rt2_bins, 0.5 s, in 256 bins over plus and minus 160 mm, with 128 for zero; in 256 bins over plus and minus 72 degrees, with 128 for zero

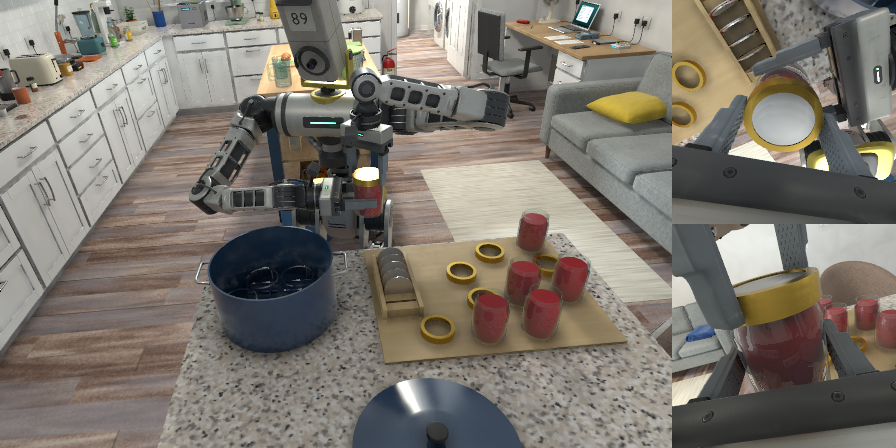R 348 178 1129, -17 98 0, 98 17 1, 71. L 351 169 1185, 0 0 -100, -39 -92 0, 71. Base. Camera 1315 364 1664, -82 -24 -53, -24 97 -7

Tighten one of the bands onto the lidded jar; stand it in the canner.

0 128 128 128 128 128 128 114 128 128 128 128 128 108 113 128 128 128
